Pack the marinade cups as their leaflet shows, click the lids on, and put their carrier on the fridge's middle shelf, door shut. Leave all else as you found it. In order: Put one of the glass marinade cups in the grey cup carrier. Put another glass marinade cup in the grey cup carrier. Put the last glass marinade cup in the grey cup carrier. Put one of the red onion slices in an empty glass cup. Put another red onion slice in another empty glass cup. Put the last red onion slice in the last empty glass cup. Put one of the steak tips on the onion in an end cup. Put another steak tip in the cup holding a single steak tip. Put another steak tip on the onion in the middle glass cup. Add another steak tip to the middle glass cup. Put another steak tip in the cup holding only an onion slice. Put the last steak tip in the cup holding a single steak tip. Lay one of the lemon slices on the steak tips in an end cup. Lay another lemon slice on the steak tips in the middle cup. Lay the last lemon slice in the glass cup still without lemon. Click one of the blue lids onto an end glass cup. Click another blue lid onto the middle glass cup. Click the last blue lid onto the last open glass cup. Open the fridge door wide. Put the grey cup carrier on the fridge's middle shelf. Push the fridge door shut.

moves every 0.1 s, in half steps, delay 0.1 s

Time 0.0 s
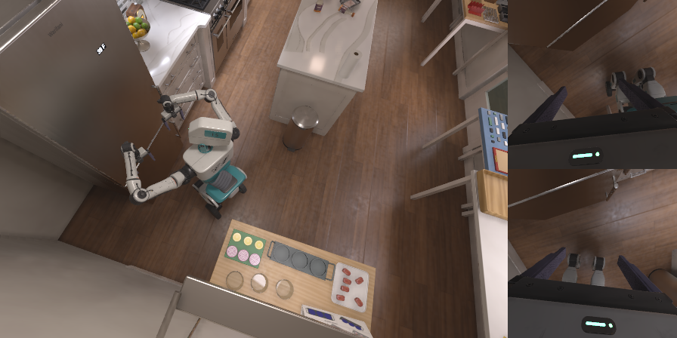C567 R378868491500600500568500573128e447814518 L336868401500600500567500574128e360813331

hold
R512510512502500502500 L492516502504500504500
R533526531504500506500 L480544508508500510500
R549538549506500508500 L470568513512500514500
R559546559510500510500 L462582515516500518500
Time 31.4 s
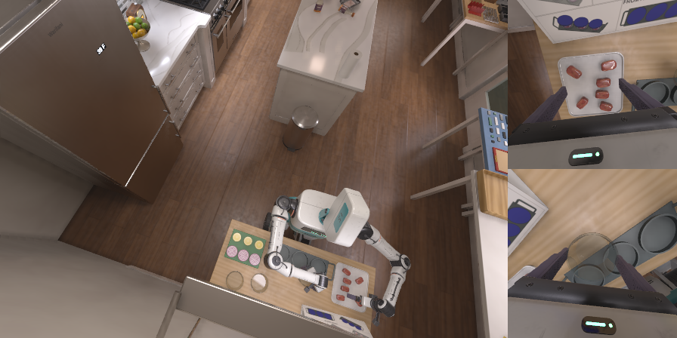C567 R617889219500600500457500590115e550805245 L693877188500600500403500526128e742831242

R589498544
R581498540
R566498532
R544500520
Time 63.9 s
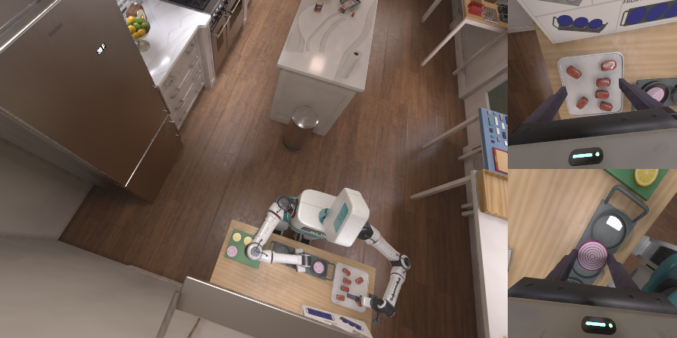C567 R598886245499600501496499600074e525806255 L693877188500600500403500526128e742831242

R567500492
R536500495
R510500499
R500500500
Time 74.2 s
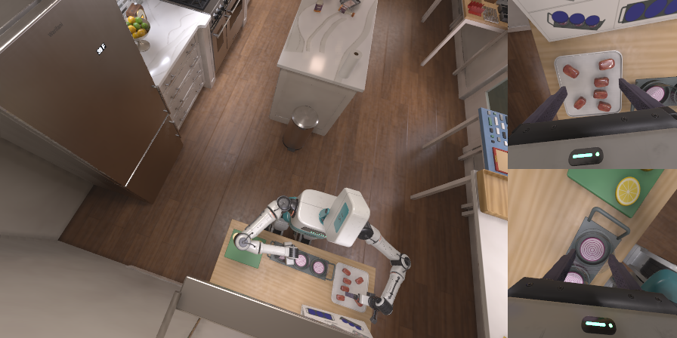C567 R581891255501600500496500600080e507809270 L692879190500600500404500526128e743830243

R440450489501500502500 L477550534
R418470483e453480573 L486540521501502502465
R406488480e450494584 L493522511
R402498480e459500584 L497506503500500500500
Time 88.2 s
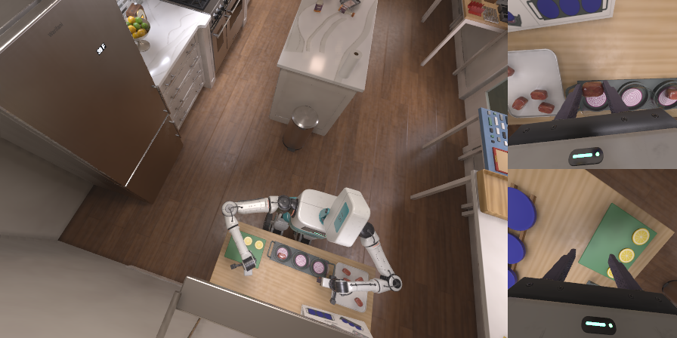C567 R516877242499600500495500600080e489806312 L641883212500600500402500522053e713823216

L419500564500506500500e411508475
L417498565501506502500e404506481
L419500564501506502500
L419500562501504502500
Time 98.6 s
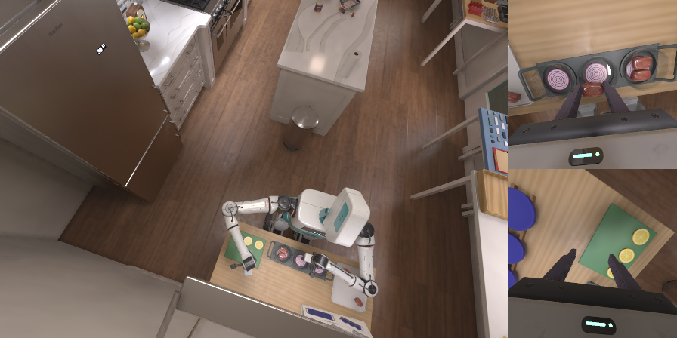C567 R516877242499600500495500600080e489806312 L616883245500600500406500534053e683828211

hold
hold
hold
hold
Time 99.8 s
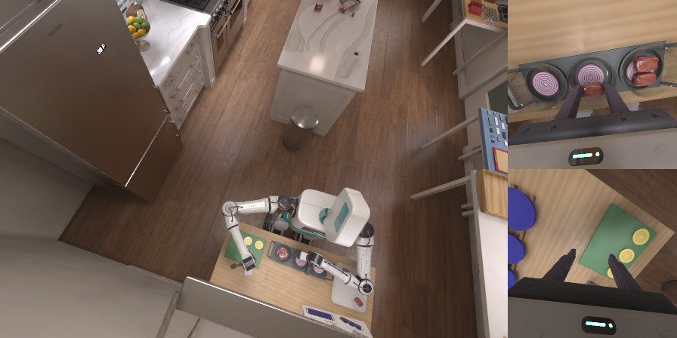C567 R516877242499600500495500600080e489806312 L614897247500600500406500534053e681834213

L500524500500500500509
L500512500
L500504500
L500500500
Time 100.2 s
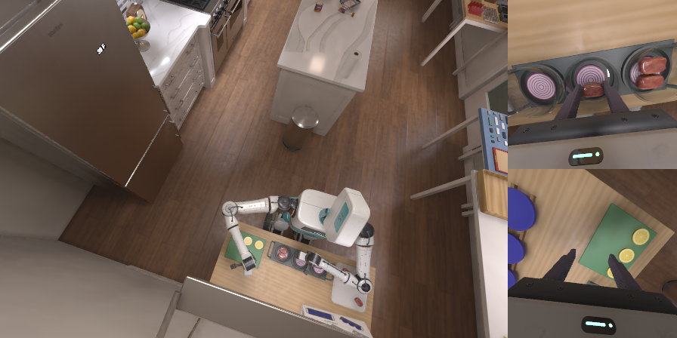C567 R516877242499600500495500600080e489806312 L614901247500600500406500534053e682837214

hold
hold
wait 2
L500472500
L500442500
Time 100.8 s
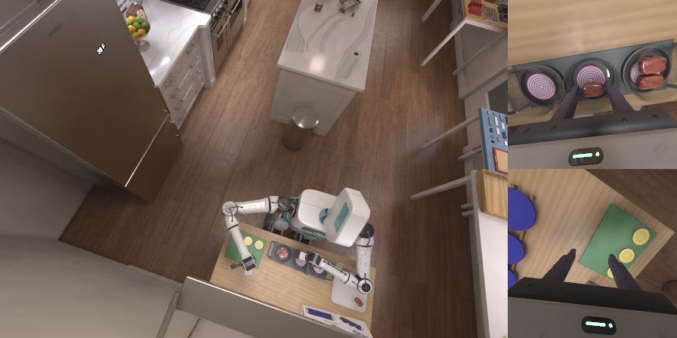C567 R516877242499600500495500600080e489806312 L614901247500600500406500534062e682837214

L504426499499500498500
L513426494499502498510
L537440478500506500500
L566460463500510500500
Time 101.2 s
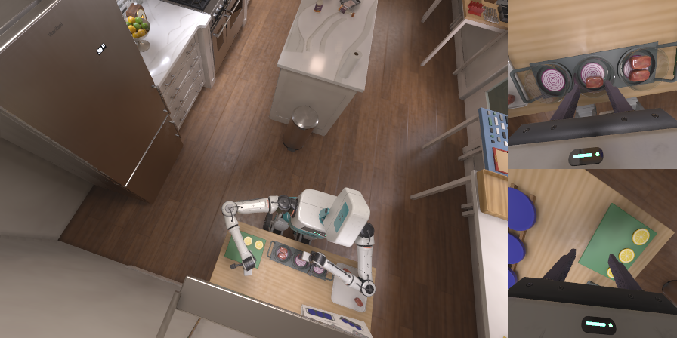C567 R516877242499600500495500600080e489806312 L616885246500600500406500535062e681830211

L585482455501512498500
L590496454501514498500e617480519
L593500455500514500500e621478532
L596500458500514500500
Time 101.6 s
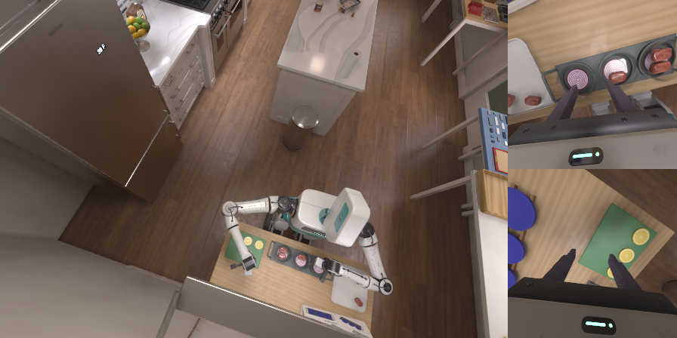C567 R516877242500600500495500600080e489806312 L635881236500600500410500544072e703825213

L598500466499514498500
L600500472499514498500
L602502479499514498500
L603502488499514498500
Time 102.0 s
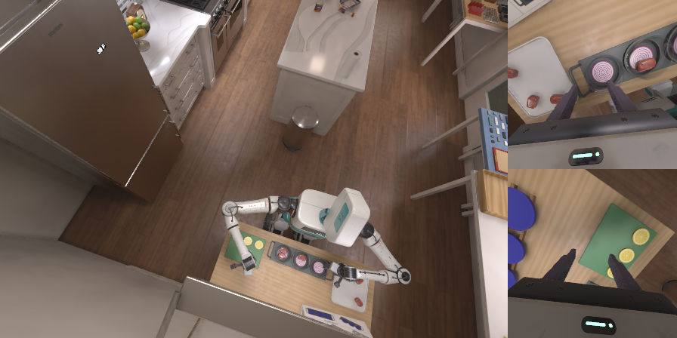C567 R516877242500600500495500600080e489806312 L657881229500600500416500554072e729820226

L604500491499512498500
L605504493499512498500
L600518493499512498500
L591532491500510500500
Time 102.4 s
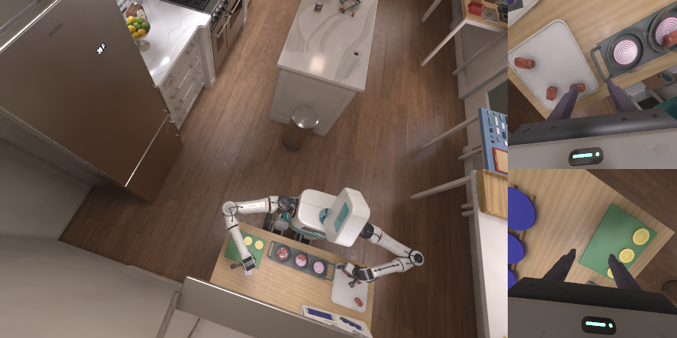C567 R516877242500600500495500600080e489806312 L677882227500600500420500561072e749813248

L570544491500508500500
L548546492499504498500
L525528494
L508508498
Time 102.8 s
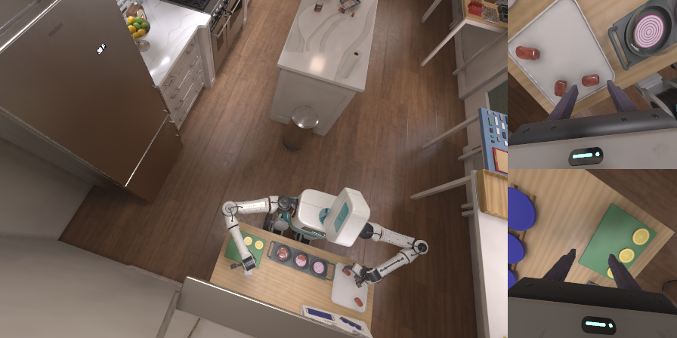C567 R516877242499600500495500600080e489806312 L693891225500600500424500565072e756808263

hold
hold
hold
L503522503
L506542505500502500500
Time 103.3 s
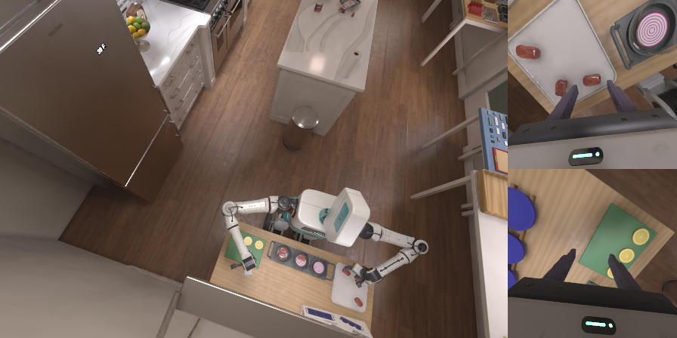C567 R516877242499600500495500600080e489806312 L694891225500600500424501565072e756808264

L505548503
L502546501
L501542502
L500534500
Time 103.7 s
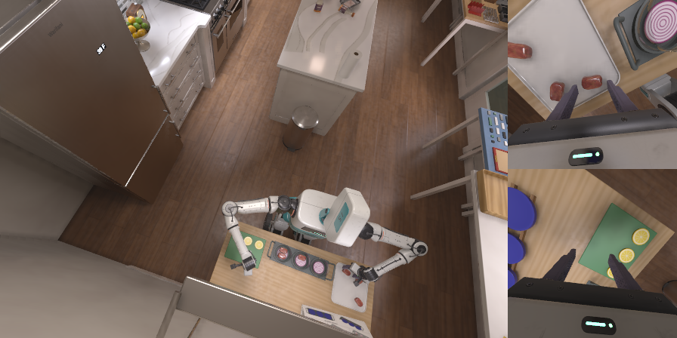C567 R516877242499600500495500600080e489806312 L695900226500600500425500566072e755809262

L500520500
hold
hold
L500498500500500500478
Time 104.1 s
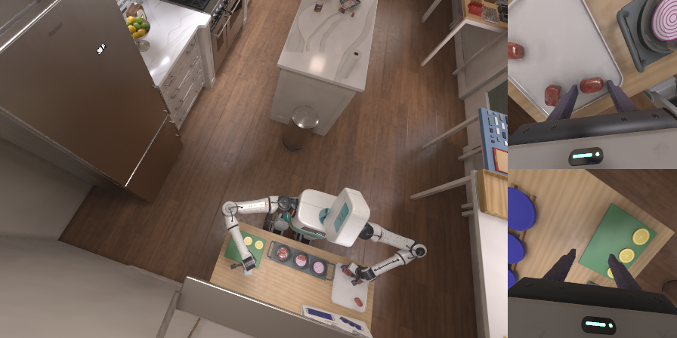C567 R516877242499600500495500600080e489806312 L695906226500600500425501566072e755810261

hold
hold
hold
hold
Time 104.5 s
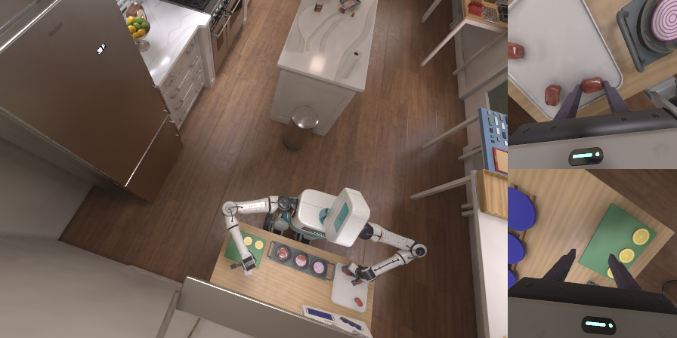C567 R516877242499600500495500600080e489806312 L695906226500600500425500566054e755810261

hold
L500496500
L500472500
L500446500
L492430500500498500500
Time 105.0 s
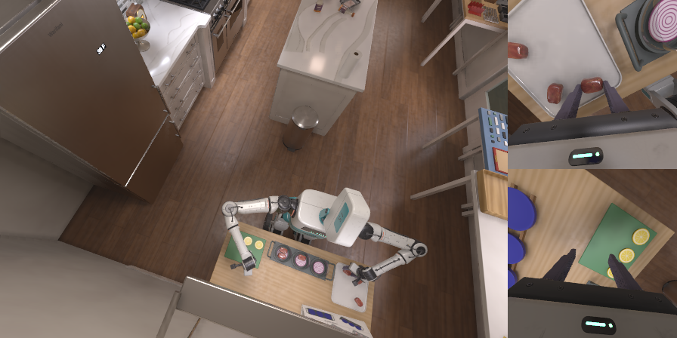C567 R516877242499600500495500600080e489806312 L695902226500600500425500566053e755810261

L481424499
L458432500502496499500
L433448499502492499500
L413470497500488500500e461532407
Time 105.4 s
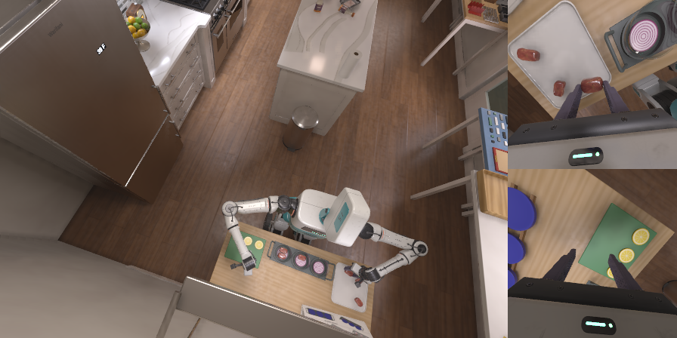C567 R516877242499600500495500600080e489806312 L688886226500600500423500564053e755809261

L403486496500488500500
L399496499500488500500
L397500504501488502500
L396500509501488502500
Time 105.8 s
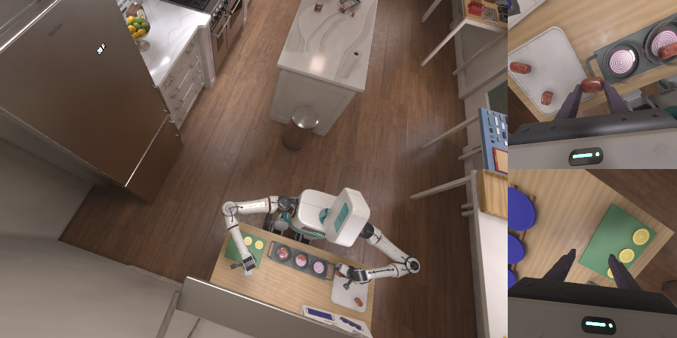C567 R516877242499600500495500600080e489806312 L670883225501600500418501557053e743816239

L397500512501486502500
L399500518501486502500
L401500524500488500500
L400500530500488500500
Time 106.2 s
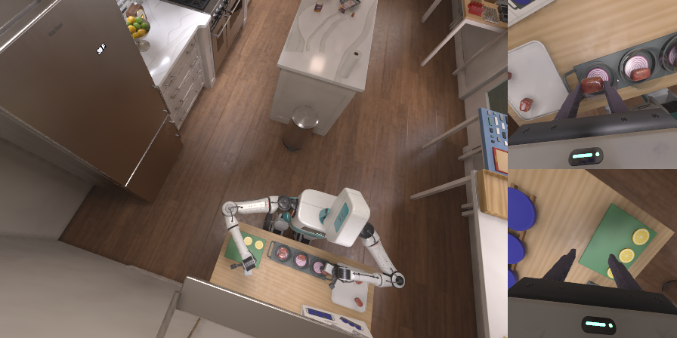C567 R516877242499600500495500600080e489806312 L644883229501600500412500548053e721823221

L402500536499488502500e388514463
L405498537499488502500e389508473
L407498537501488502500e392504481
L420500533501488502500e408510492
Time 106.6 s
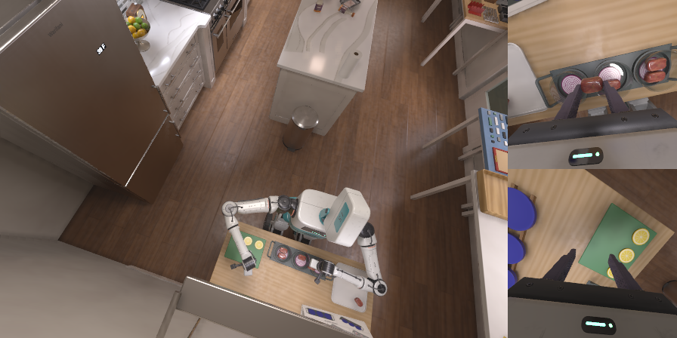C567 R516877242499600500495500600080e489806312 L623883236501600500408501539053e695827212

L439500525501492502500e431510500
L467500514501496502500e465502500
L489500505
hold
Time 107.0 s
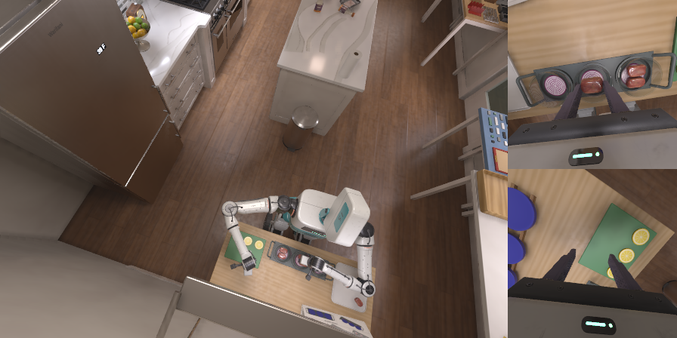C567 R516877242499600500495500600080e489806312 L612884241501600500406501534053e679828211

hold
hold
L500526500
L498552501
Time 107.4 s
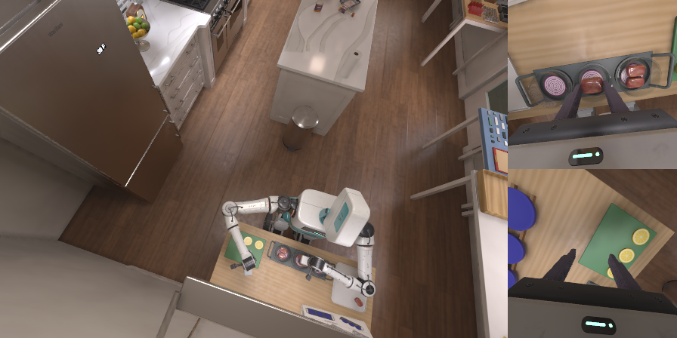C567 R516877242499600500495500600080e489806312 L612884241500600500406500534053e679828211

L501564502501500502500
L500562500
L500552500
L500536500500500500509
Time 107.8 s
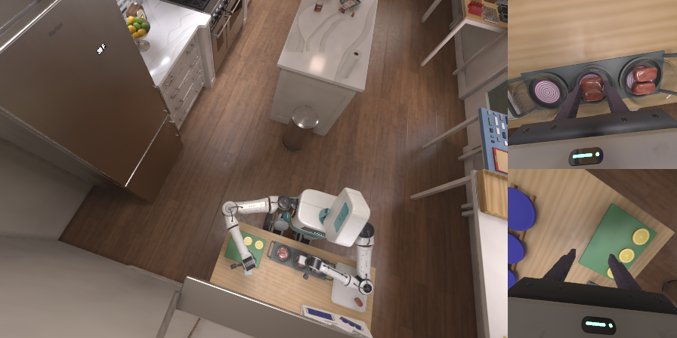C567 R516877242499600500495500600080e489806312 L612898241500600500406500534053e681834213

L500518500
L500506500
hold
hold
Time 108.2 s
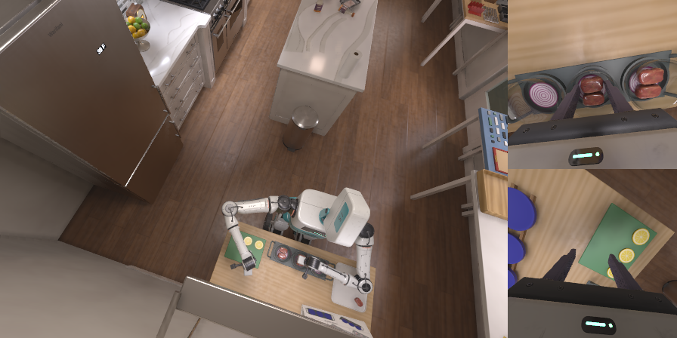C567 R516877242499600500495500600080e489806312 L612901241500600500406500534062e682837214

hold
L500468500
L500438500
L505422496
L515422489499504498510
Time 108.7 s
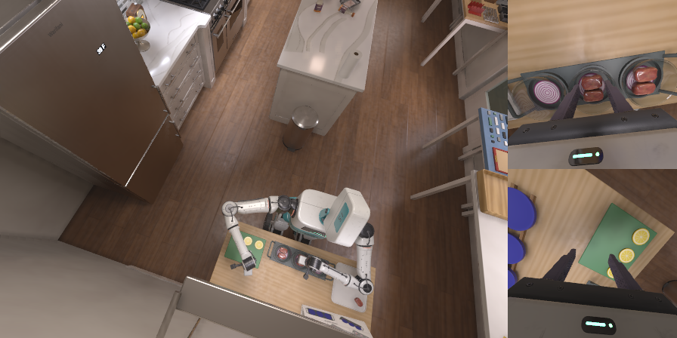C567 R516877242499600500495500600080e489806312 L612894241499600500406499534062e681834213

L544442472499510498500
L570466454500514500500
L588486444500518500500e607472509
L591496441499520498500
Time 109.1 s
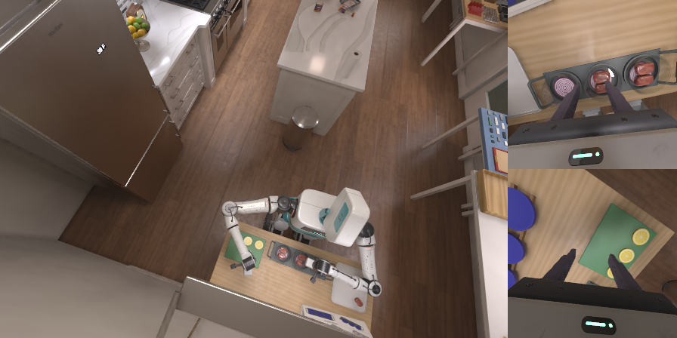C567 R516877242500600500495500600080e489806312 L618882237500600500408500539062e691827211

L591500441499520498500
L592500439500518500500
L592502439500518500500
L592502439499520498500
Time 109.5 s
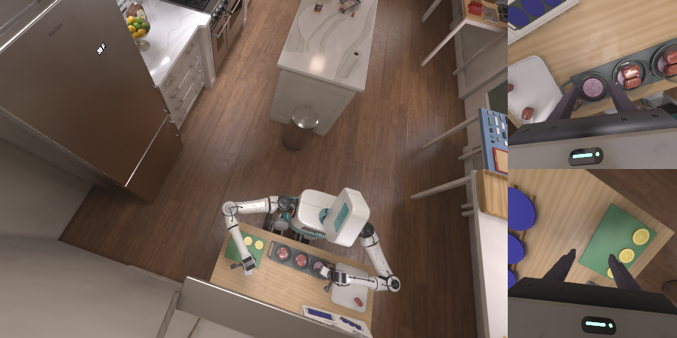C567 R516877242500600500495500600080e489806312 L641881222499600500415499553072e716822218

L593500440499520498500
L592500439499518498500
L592500439499518498500
L590500439499518498500
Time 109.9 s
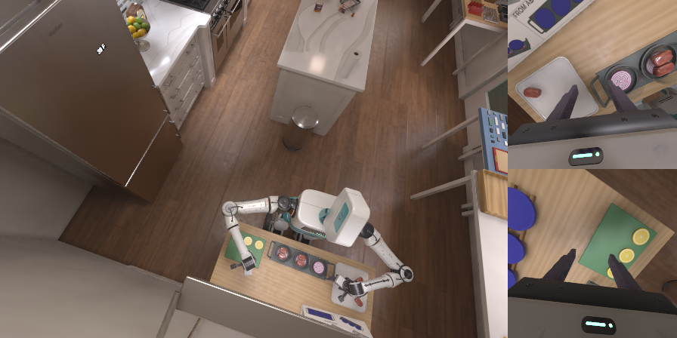C567 R516877242500600500495500600080e489806312 L661881209499600500424499565072e734819229

L591500441499518498500
L593500440498518499500
L592500439498518501500
L590502439500518500500
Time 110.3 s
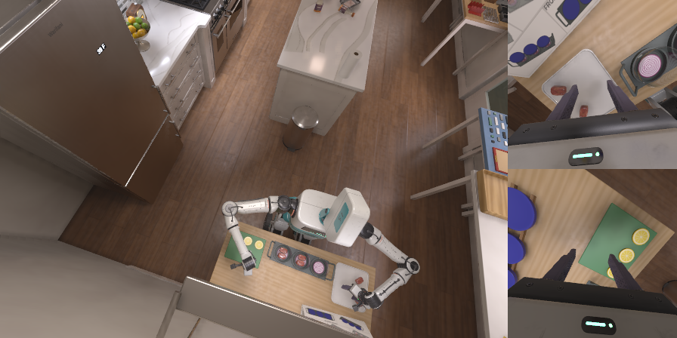C567 R516877242500600500495500600080e489806312 L682881196500600500433500575072e743816239

L589516442499518498500e510490514
L584532445498516499500
L564544457498512499500
L544548472
